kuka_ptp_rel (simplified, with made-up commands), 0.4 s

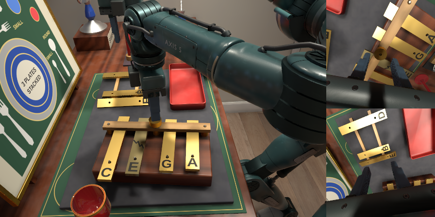R joints 122 40 -116 70 -66 94 -49, 546 -300 220, 1 0 -100, -97 26 -1, 45. L joints 101 -3 -94 60 101 -92 -117, 509 -65 137, 1 0 -100, 0 100 0, 45. Torso joints 261. Base. Camera 543 380 504, -10 -76 -64, -98 17 -6

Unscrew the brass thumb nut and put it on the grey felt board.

L: PTP_REL {A1 -1.09, A2 0.00, A3 -0.63, A4 0.73, A5 -1.10, A6 0.98, A7 -0.03}
